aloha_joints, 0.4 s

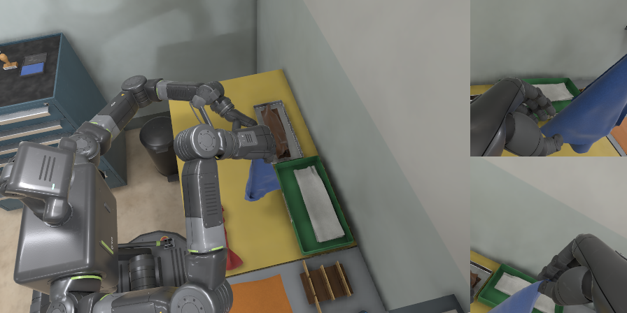R joints 118 13 -69 86 -118 91 -106, 553 43 387, 25 22 -94, 97 -2 25, 0, tips 15 40 125, 22 50 126, 3 48 125, -12 47 122, -28 49 109. L joints 72 60 -56 99 111 -46 35, 544 164 198, -14 -83 -53, -99 17 0, 27, tips 15 -26 124, 21 -68 125, 4 -68 125, -13 -69 121, -27 -70 109. Torso joints 211. Base. Camera 431 -357 1037, 7 51 -86, 97 -23 -6
[1.264, 1.044, -0.970, 1.723, 1.931, -0.799, 0.619, 0.29, 0.015, -0.026, 0.124, 0.021, -0.068, 0.125, 0.004, -0.068, 0.125, -0.013, -0.069, 0.121, -0.027, -0.070, 0.109, 2.058, 0.225, -1.202, 1.508, -2.061, 1.588, -1.854, 0.00, 0.015, 0.040, 0.125, 0.022, 0.050, 0.126, 0.003, 0.048, 0.125, -0.012, 0.047, 0.122, -0.028, 0.049, 0.109, 0.211, 0.000, 0.000, 0.000]

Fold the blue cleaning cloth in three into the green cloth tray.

[1.265, 1.044, -0.970, 1.723, 1.931, -0.799, 0.619, 0.29, 0.015, -0.025, 0.125, 0.021, -0.068, 0.126, 0.004, -0.068, 0.126, -0.013, -0.069, 0.121, -0.027, -0.070, 0.109, 2.058, 0.226, -1.202, 1.508, -2.061, 1.588, -1.854, 0.00, 0.017, 0.057, 0.119, 0.020, 0.040, 0.122, 0.004, 0.044, 0.123, -0.012, 0.048, 0.122, -0.028, 0.050, 0.109, 0.211, 0.000, 0.000, 0.000]
